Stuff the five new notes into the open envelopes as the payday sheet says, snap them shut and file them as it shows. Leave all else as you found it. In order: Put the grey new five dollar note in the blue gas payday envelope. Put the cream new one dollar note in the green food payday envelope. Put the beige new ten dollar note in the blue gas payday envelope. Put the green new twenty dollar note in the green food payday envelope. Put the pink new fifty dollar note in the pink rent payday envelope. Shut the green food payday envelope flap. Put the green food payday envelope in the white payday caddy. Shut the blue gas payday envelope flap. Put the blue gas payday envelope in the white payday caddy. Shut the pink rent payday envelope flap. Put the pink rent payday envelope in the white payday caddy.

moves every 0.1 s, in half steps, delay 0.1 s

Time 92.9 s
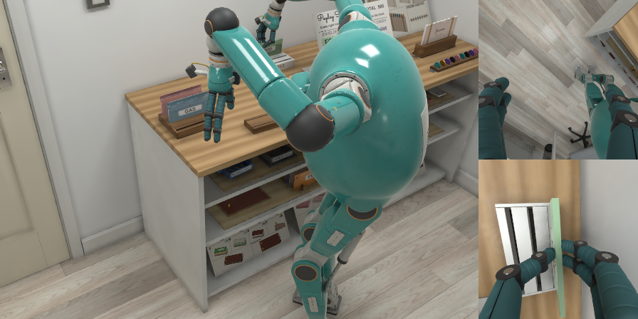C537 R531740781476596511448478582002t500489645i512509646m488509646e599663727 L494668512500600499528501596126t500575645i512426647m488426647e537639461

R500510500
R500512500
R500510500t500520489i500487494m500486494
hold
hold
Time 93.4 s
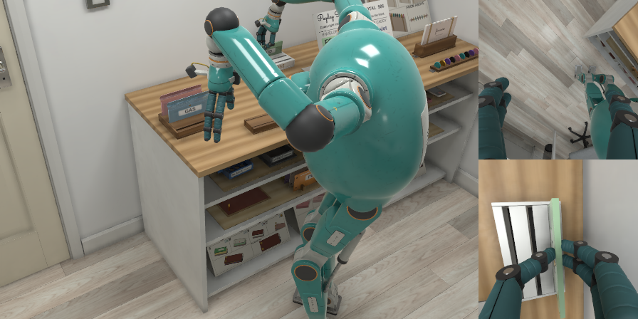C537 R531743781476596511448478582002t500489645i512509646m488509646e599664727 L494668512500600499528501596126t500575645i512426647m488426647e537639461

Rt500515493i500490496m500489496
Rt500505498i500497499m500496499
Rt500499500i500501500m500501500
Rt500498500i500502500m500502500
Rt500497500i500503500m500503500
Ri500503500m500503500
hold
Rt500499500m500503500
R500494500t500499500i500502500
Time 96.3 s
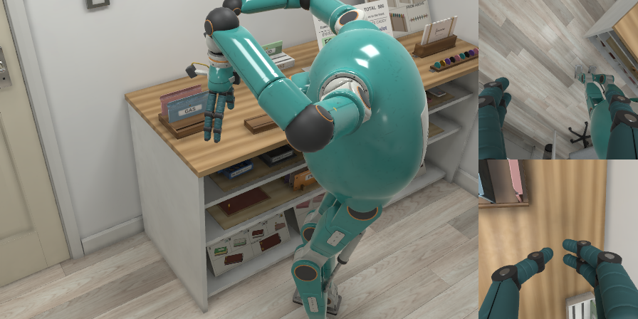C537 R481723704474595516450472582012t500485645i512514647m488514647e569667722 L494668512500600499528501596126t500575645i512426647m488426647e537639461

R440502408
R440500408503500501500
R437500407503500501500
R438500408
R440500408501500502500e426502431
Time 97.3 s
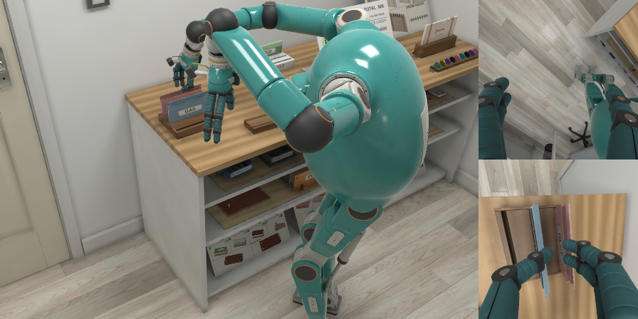C537 R453728662473595518451470582012t500484645i512514647m488514647e531674694 L494668512500600499528501596126t500575645i512426647m488426647e537639461

hold
hold
R502518499
R502534499t500496500i500504500m500504500
R508530491t500495500i500505500m500505500
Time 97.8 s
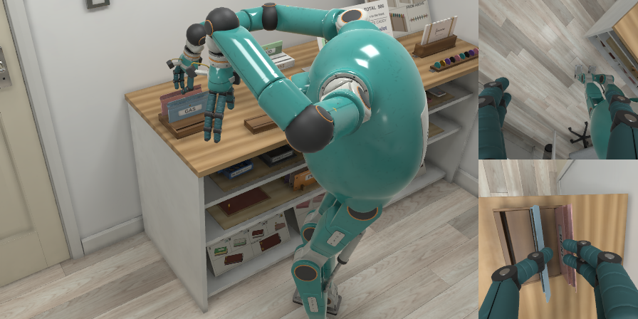C537 R453731662472594518451470582012t500484645i512514647m488514647e531676694 L494668512500600499528501596126t500575645i512426647m488426647e537639461

R512516484t500496500
R514510479
R514510477
R511514482
R508518487t500498501
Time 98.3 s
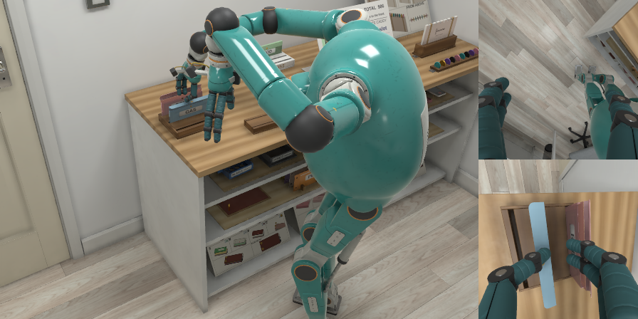C537 R456735658472594518451470582021t500481645i512519647m488519647e532679693 L494668512500600499528501596126t500575645i512426647m488426647e537639461

R504520492
R501520497
R501518502
R499516504t500501500
R497516503
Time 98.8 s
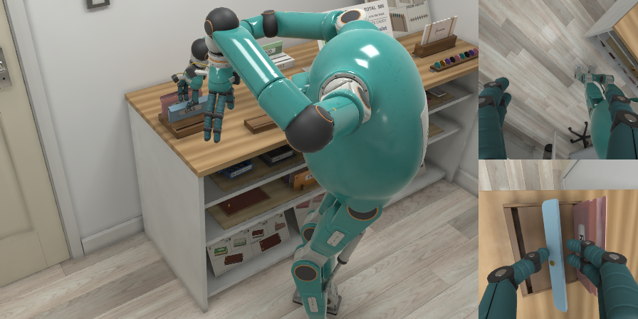C537 R457740656472594518451470582022t500479646i512519647m488519647e532682693 L494668512500600499528501596126t500575645i512426647m488426647e537639461

R499514503
R500508500
R500502500
Rt500505500i500495500m500495500
Rt500506500i500494500
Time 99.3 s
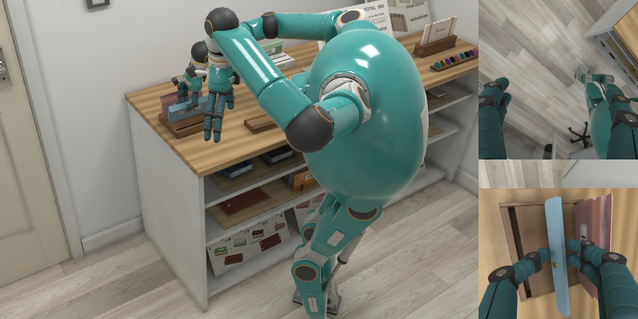C537 R457742657472594518451470582021t500480646i512519647m488519647e532683692 L494668512500600499528501596126t500575645i512426647m488426647e537639461

Rt500506500m500494500
Rt500502499i500498499m500499499
Rt500509496i500492497m500493497
Rt500517492i500487495m500487495
Rt500522489i500483493m500483493
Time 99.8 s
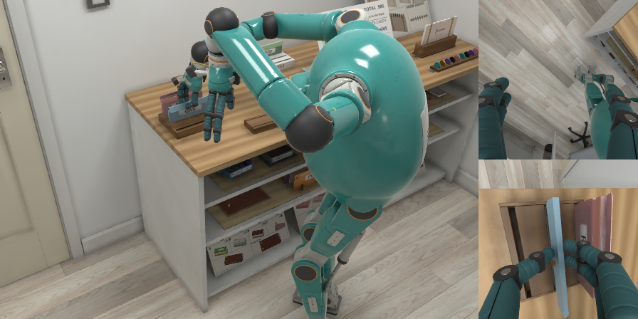C537 R457742657472594518451470582007t500488645i512512646m488512646e532683692 L494668512500600499528501596126t500575645i512426647m488426647e537639461

Rt500519491m500485494
hold
hold
R500466500
R500428500e496458508
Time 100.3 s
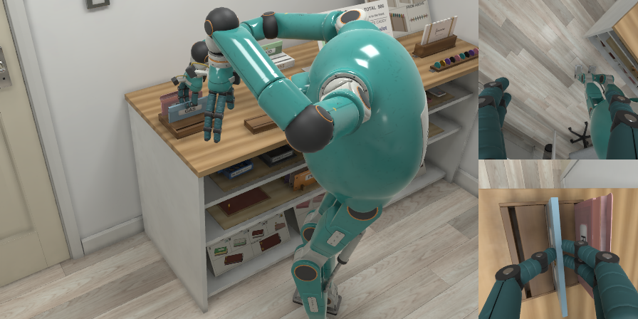C537 R457742657472594518451470582003t500490644i512510645m488510645e532683692 L494668512500600499528501596126t500575645i512426647m488426647e537639461

R501402504e497444509
R511398507e502446514
R534410521499500498500e521454533
R560430538
R580456548497500499500
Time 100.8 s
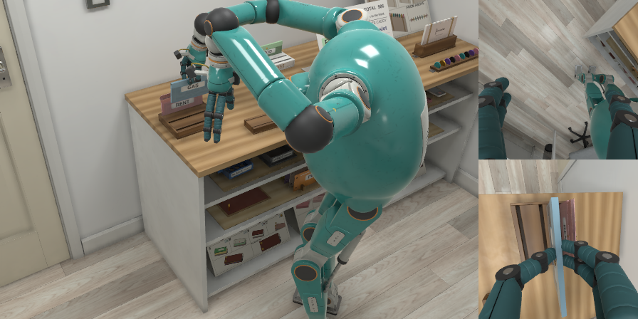C537 R462717660472594518451470582003t500490644i512510645m488510645e533671697 L493668512500600499528501596126t500575645i512426647m488426647e537639461

R590480553497500497500
R595496556
R596500558497500497500
R594502560
R591502564497502497500
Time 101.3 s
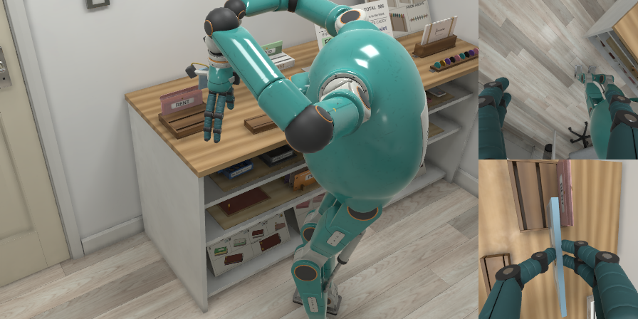C537 R486713675473595516450472582003t500490644i512510645m488510645e554667715 L494668512500600499528501596126t500575645i512426647m488426647e537639461

R587500569497502497500e609466541
R582500575497500497500e615458531
R575500579497500497500e618454522
R572502582
R565500586497500497500
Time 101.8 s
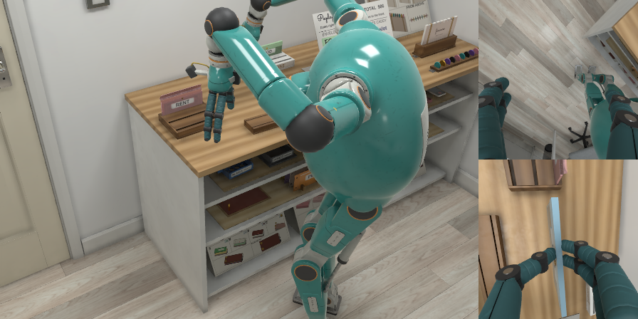C537 R509713695475596514451475583003t500490644i512510645m488510645e585658726 L494668512500600499528501596126t500575645i512426647m488426647e537639461

R560500590
R553498596
R550498598499500498500
R546500601497500497500
R541500603
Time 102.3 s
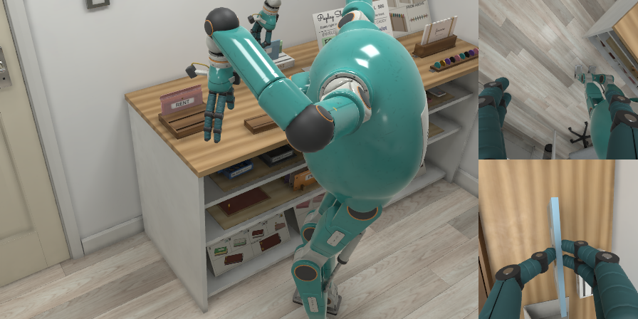C537 R524713721476596512450478584003t500490644i512510645m488510645e610643722 L494668512500600499528501596126t500575645i512426647m488426647e537639461

R539500605499502498500
R539500603
R541500603499500498500
R541500604
R538502601497500499500
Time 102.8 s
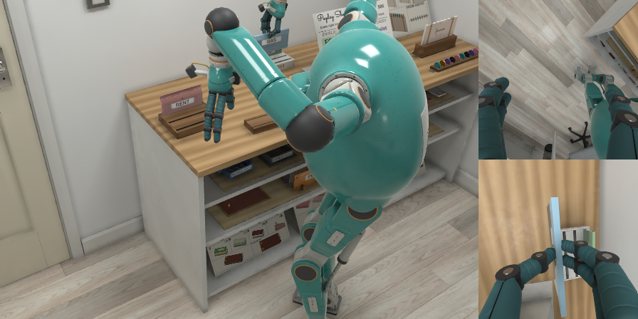C537 R535713749478597510450480584003t500490644i512510645m488510645e616637719 L494668512500600499528501596126t500575645i512426647m488426647e537639461

R535506590
R523524560
R511538528
R502530508
hold
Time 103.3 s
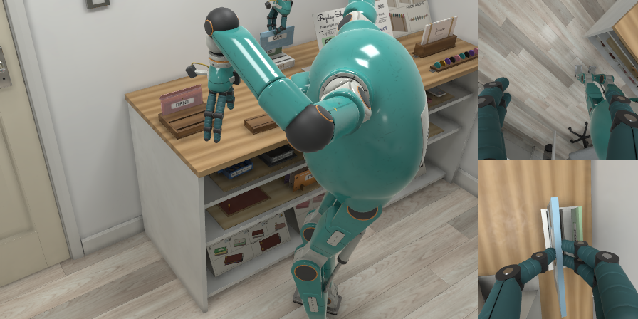C537 R542719766478597508450481585003t500490644i512510645m488510645e614641720 L494668512500600499528501596126t500575645i512426647m488426647e537639461

R500500500
hold
hold
R497516505502498499500
R496534508503496501500
R497548505
